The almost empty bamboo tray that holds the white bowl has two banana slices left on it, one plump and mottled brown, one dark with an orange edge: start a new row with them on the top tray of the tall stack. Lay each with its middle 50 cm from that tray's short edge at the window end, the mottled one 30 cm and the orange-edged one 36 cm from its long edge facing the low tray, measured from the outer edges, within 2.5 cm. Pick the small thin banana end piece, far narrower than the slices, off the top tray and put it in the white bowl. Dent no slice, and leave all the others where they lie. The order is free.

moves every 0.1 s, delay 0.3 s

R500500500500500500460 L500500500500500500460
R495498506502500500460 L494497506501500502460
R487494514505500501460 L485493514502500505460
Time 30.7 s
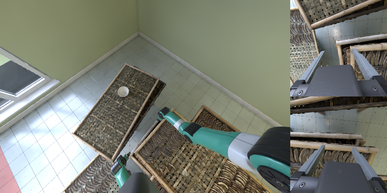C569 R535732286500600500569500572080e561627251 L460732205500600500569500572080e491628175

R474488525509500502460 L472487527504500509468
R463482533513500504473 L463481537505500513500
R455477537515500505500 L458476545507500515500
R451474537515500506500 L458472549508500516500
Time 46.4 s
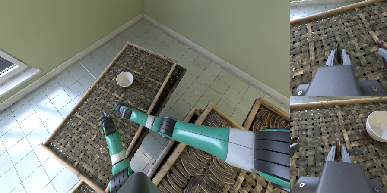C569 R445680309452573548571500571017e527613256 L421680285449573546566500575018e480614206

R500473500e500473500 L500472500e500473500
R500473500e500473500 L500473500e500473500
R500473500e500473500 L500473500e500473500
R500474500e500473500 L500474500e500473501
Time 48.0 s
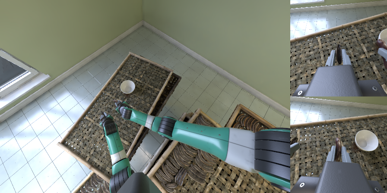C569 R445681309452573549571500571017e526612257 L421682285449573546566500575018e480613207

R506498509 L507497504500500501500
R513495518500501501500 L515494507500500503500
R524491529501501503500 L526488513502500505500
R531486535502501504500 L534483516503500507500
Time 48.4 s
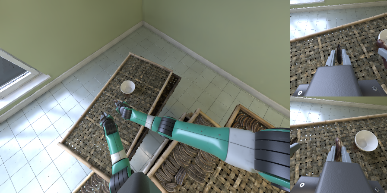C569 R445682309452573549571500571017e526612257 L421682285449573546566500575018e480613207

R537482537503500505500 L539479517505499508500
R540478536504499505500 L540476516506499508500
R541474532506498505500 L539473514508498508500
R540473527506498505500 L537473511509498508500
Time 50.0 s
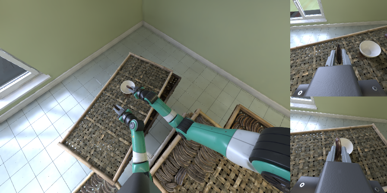C569 R472666332443562554569500572017e551624256 L448665295435554554564500577018e497619203

B477495496
B472494496
B467493495
B462493494
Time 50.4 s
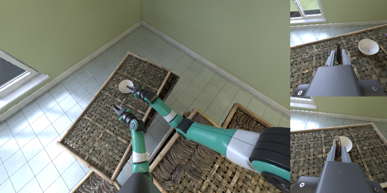C569 R472666332443562554569500572017e551624256 L448665295435554554564500577018e497619203

B457492493
B453491493
B449490493
B446490492
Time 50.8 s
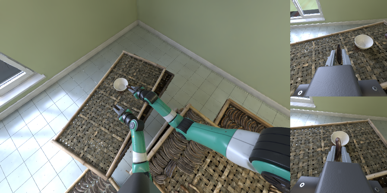C569 R472666332443562554569500572017e549624258 L448665295435554554564500577018e495619204

B442489491
B439488490
B435488490
B432488490
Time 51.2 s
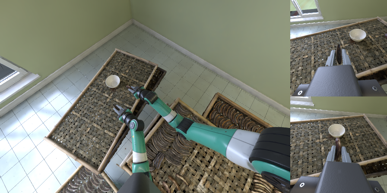C569 R472666332443562554569500572017e551624256 L448665295435554554564500577018e497619203

B430487490
B429486489
B427486489
B425486488
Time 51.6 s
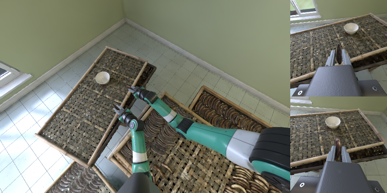C569 R472666332443562554569500572017e551624256 L448665295435554554564500577018e497619203

B424486488
B424486488
R500500500 B423486489
B423486489
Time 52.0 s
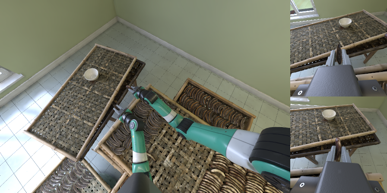C569 R472666332443562554569500572017e551624256 L448665295435554554564500577018e497619203

B424486488
B425486488
B426486489
B428486489
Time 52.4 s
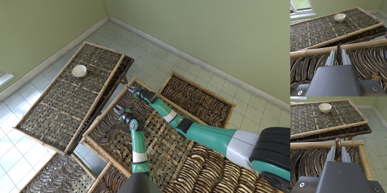C569 R472666332443562554569500572017e551624256 L448665295435554554564500577018e496619203

B430487489
B433487490
B435488490
B438488491
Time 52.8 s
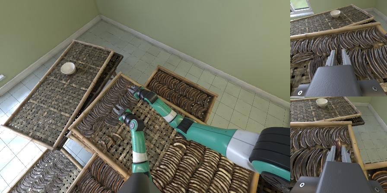C569 R472666332443562554569500572017e548624258 L448665295435554554564500577018e493619205

B441489491
B445489492
B448490492
B452491493
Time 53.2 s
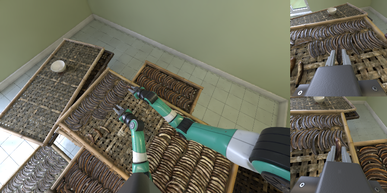C569 R472666332443562554569500572017e548624258 L448665295435554554564500577018e494619204

B457492493
B462493494
B466494495
B471494496
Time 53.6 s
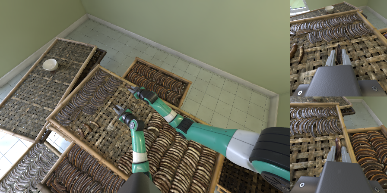C569 R472666332443562554569500572017e549624258 L448665295435554554564500577018e495619204

B476495496
B481496497
B487498498
B492499499
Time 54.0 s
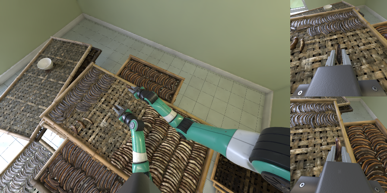C569 R472666332443562554569500572017e550624257 L448665295435554554564500577018e495619204

hold
hold
hold
hold
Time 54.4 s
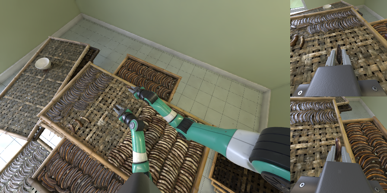C569 R472666332443562554569500572017e551624256 L448665295435554554564500577018e496619203

hold
R500501500 L500501500
R500505500e500506500 L500505500e500506500
R500512500e500512500 L500512500e500512500
R500517500e500518500 L500517500e500518500
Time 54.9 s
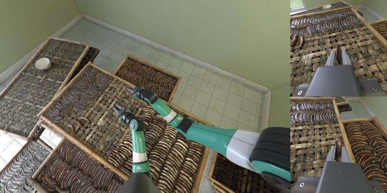C569 R472666332443562554569500572017e551624256 L448665295435554554564500577018e497619203

R500515500e500516500 L500515500e500516500
hold
hold
hold
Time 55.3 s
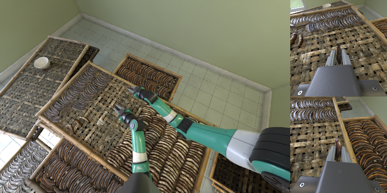C569 R472666332443562554569500572017e551623256 L448665295435554554564500577018e497618203

L499506503497500497500
L498513506495499494500
L498520508492498491500
L498523508492498489500
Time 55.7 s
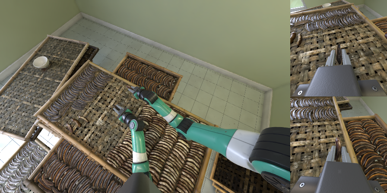C569 R472666332443562554569500572017e551624256 L448665295435554554564500577018e497619203

L499524505492499489500
L500523502493500491500
L501521500494500493500
L501517500496500495515
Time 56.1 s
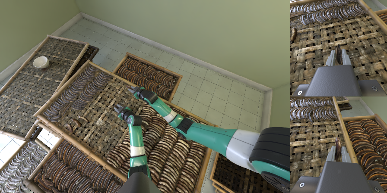C569 R472666332443562554569500572017e551624256 L447673298442566547562500578018e494613212

L501511500
L500505500499500498500
hold
hold
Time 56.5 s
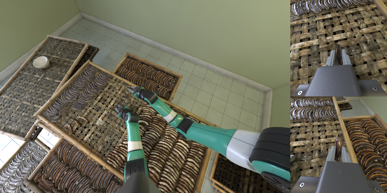C569 R472666332443562554569500572017e551624256 L447679298446573543562500578027e492608217

L500500500
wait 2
L500491501502500503500
L499481501504500506500
L497472501506500508500
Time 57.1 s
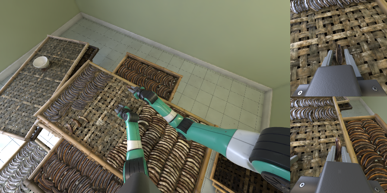C569 R472666332443562554569500572017e551624256 L447679298447573543562500578033e491608217

R499500498 L494469501507500509500
R491501491 L485467502507500507500
R482502481499499499500 L476466502507500505500
R470503468499498499500 L464464501507501502500
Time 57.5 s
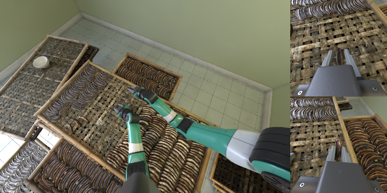C569 R472666332443562554569500572017e551624256 L447673298442568546562500578033e493611214

R462502458499497499500 L456461500508501502500
R459501450500497499500 L451457498508502502500
R459499447501497500500 L450455496508502503500
R461497446501497501500 L450453493508502505500
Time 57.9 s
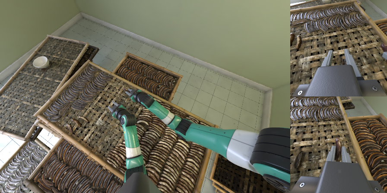C569 R463666323443563553568500573017e548624254 L436659299439560552563496577033e490615208

R463496445502497502500 L451452491508502506500
R466495445502497503500 L453450487509502507500
R469496447502496503500 L454449484509502508500
R476501455500497502500 L456448481508501510500
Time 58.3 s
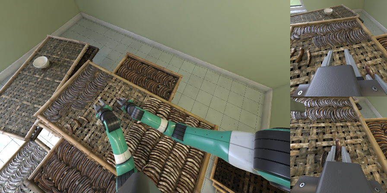C569 R451666307441562552566499575017e544623251 L421646297439553558565492576033e485615206

R483509465498497499500 L458448479507501511500
R490518477495499495500 L461447477507501512500
R495525487493499492500 L463447474507501513500
R499527494493500491500 L466448472507500514500
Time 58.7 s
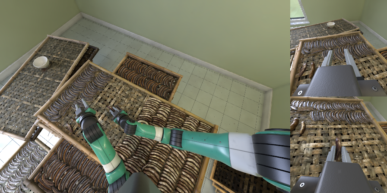C569 R441665290438559551563500577017e539622245 L405628292435541564568491573033e479616203

R501526498493500492500 L470450471506499514500
R502522499495500493500 L476456474505499512500
R502518499496500495515 L481464478504499509500
L488477486502500506500
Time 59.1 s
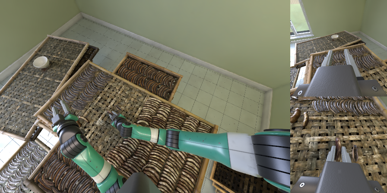C569 R439673285443568546563500578017e534619245 L393610283431526568569496572033e474616199

R501505500
R500501500
hold
hold
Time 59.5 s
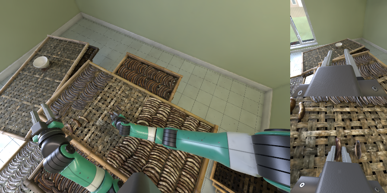C569 R440679285446573543563500578025e530617246 L387599276429516568569500572033e471616196

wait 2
R500499500 L500499500
R500495500e500495500 L500495499e500495500
R500489500e500489500 L500489499e500489500
R500482500e499481500 L500482500e500482500
R500477500e500477500 L500477500e500477500
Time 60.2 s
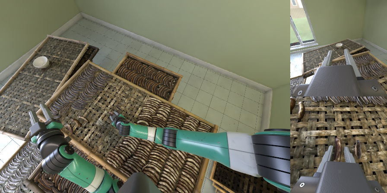C569 R440679285447573543563500578032e530617246 L387598276429515568569501572033e470616196

R500471500e501475500 L500471500e499473501
R500468500e502475500 L500467500e498472502
R500469500e501475500 L500469500e499473501
R500472500e500474500 L500472500e500474501
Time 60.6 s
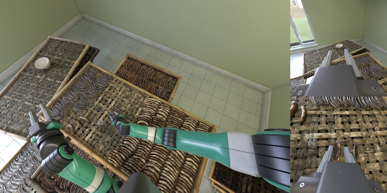C569 R440679285447573543563500578032e530617246 L387598275429515568569500572033e470616196

R501474500e500474500 L500474500e500474500
R500475500e499473500 L500475500e501474500
R500474500e499473500 L500475500e500474500
R500474500e499473500 L500474500e500474500
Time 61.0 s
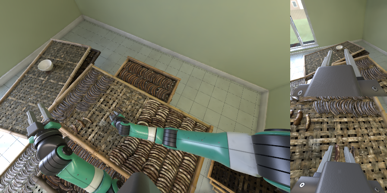C569 R440677285447573543563500578032e531617246 L387596275429515568569500572033e470615196

R500474500e500473500 L500475500e501474500
R500474500e500473500 L500474500e500474500
R500474500e500473500 L500474500e500474500
R500474500e500473500 L500473500e500474500
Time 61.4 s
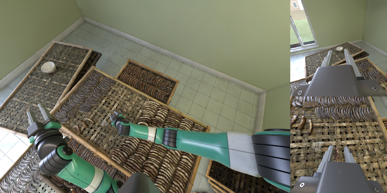C569 R440677285447573543563500578032e530617246 L387597275429515568569500572033e470615196

R500474500e500473500 L500474500e500474500
R500474500e500473500 L500473500e500474500
R500473500e500473500 L500474500e500474500
R500473500e500473500 L500473500e500473500
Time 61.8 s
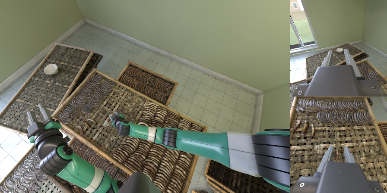C569 R440677285447573543563500578032e530617246 L387597275429515568569500572033e470615196

R500474500e500473500 L500474500e500473500
R500475500e499473500 L500475500e501474500
R500478500e498473501 L500478500e501475499
R500483500e498476501 L500483500e502479499
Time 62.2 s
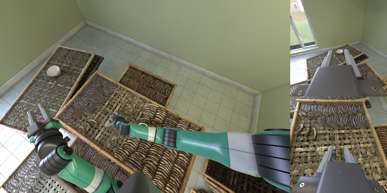C569 R440677285447573543563500578032e530617246 L387597275429515568569500572033e470615196

R500490500e498485501 L500490500
hold
hold
hold
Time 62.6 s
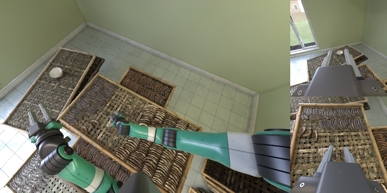C569 R440679285447573543563500578032e530617246 L386598275429515568569500572033e470616196

hold
hold
R503505489499497498500
R505511477499493497500
R510519461499489495500
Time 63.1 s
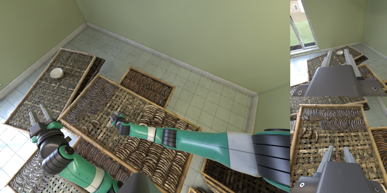C569 R440679285447573543563500578032e530617246 L387598275429515568569500572033e470616195

R514523452499486494497
R518526446499484493500
R520527444498482493496
R523526444498482493500
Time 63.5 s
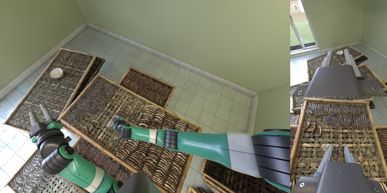C569 R442684274446576537554498584031e533619243 L386598275429515568569500572033e470616195

R526525444498481493497
R529525445498481493500
R532524447499481492497
R535524449499481492500
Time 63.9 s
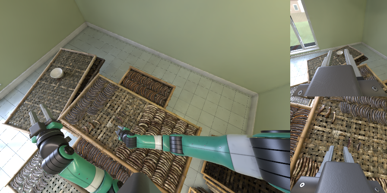C569 R449692257446580526538496593024e539622239 L386598275429515568569500572033e470616196

R537522450499481493500
R540522452498480493500
R542520454498480493500
R545520457498479493500
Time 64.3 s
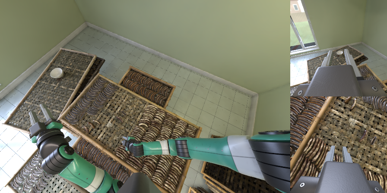C569 R460701239449585513516494599021e547625236 L386598275429515568569500572033e470616196

R547518459499479494500
R549517462499479494500
R550516464499480494500
R551514468499480494500
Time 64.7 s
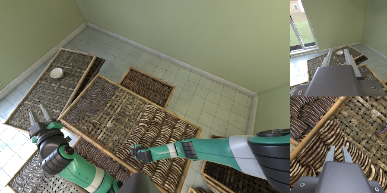C569 R477708221455590499488495599021e558628235 L386598275429515568569500572033e470616196

R550513472498481494500
R543510478498483495500
R533507484499487496500
R519504491
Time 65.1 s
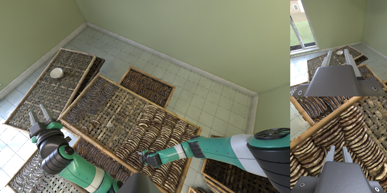C569 R492713211462592490467497594021e565629236 L386598275429515568569500572033e470616196

R509502496
R502500499499499499500
hold
hold
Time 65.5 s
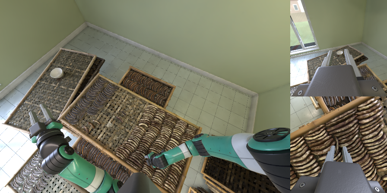C569 R502715206468593484454500589021e571629238 L387598275429515568569500572033e470616196

hold
R499506499502499497497
R498513498504499494496
R497519497505498491500
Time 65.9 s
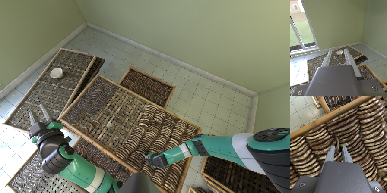C569 R503715206469593483454501589021e571629238 L387598275429515568569500572033e470616195

R498521498506498490500
R499521499506498489500
R499520499506499490500
R499517499505499492500
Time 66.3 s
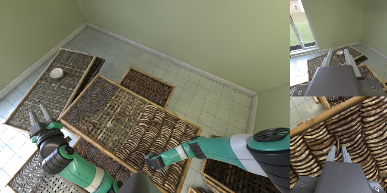C569 R502720205475596486453500588017e566629236 L387598275429515568569500572033e470616196

R500515500504500494500
R501513500503500495500
R501511501502500496500
hold
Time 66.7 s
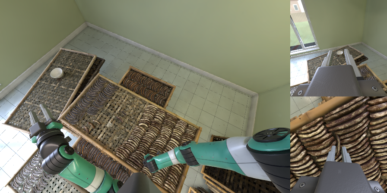C569 R502727205486599493451500587017e553627230 L386598275429515568569501572033e470616196

R500503500
hold
hold
R500500500500500500497
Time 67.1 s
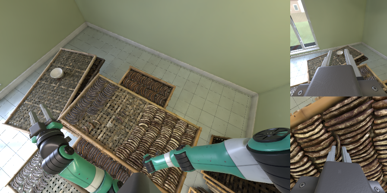C569 R502730205490599495451500587017e545624226 L386598275429515568569501572033e470616196

R500500500500500500495
hold
hold
hold
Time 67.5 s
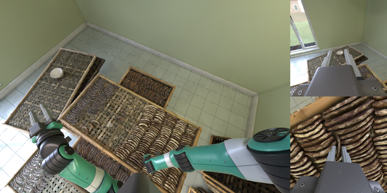C569 R502730205490599495451500587012e545624226 L386598275429515568569500572033e470616195

R500500500500500500497
hold
hold
hold
hold
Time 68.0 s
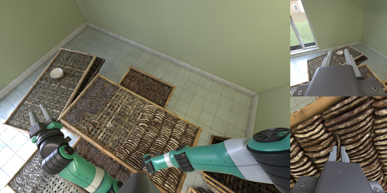C569 R502730205490599495451500587010e545624226 L386598275429515568569500572033e470616196

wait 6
R499493500499500502500
R499486499498500504500
R498480499496500508500
R498478499494500510500
R496478501493500512500
R493478504493501513500
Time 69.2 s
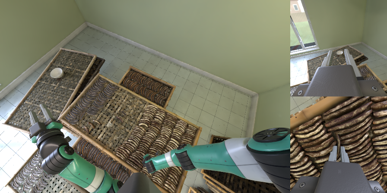C569 R501728205489599494451500587010e548625227 L386598275429515568569501572033e470616196

R486481513494506511500
R478484524496511508500
R471487537498517506500
R468489547499521505500
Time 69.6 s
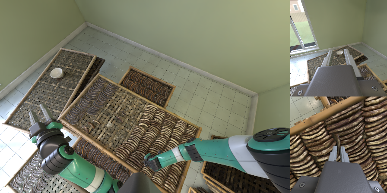C569 R500720205474596486452500588010e564629235 L387598275429515568569500572033e470616195

R469490555500523504500
R470490561500524504500
R473490565500523504500
R477490568500523504500
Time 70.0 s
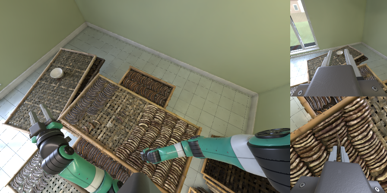C569 R492716215466593488467500594010e564629236 L387598275429515568569500572033e470616195

R483490570501523504500
R487490571502524504500
R492489572502523504500
R497489572502523504500
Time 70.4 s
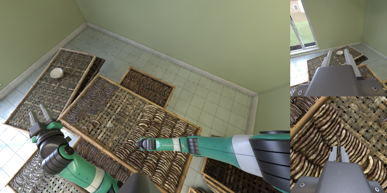C569 R482712237460592497493500600010e562629238 L387598275429515568569500572033e470616195

R503489573502522503500
R508489572502522503500
R512489572502522503500
R516489571502522503500
